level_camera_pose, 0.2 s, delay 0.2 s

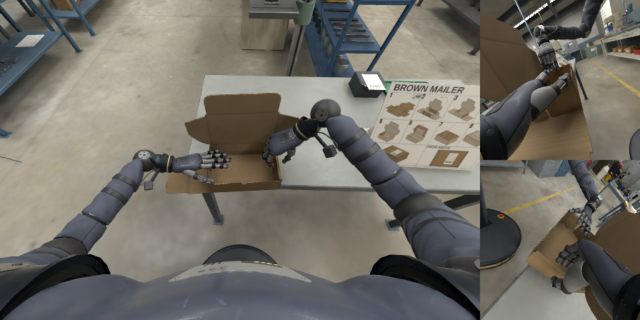R 132 554 331, 5 100 2, -99 5 -16, 30, tips 14 24 124, 21 69 125, 4 69 125, -12 70 122, -27 72 109. L -111 618 296, 58 80 -16, -81 54 -23, 48, tips 69 -88 87, 34 -146 93, 5 -156 99, -23 -148 94, -50 -125 80. Base. Head 0 59. Camera 1440, 0 85 52, 100 0 0
R533638333505600502401505484030t500500500i500500500m500500500r500500500l500500500 L472654324558580484419554477048t500500500i500500500m500500500r500500500l500500500 B500500500 E500500

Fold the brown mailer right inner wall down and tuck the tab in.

R537636333492600500400492494030t500501500i499499500r500499500 L472657324557580482419553475051t500503503i499500501m500499499l499499496
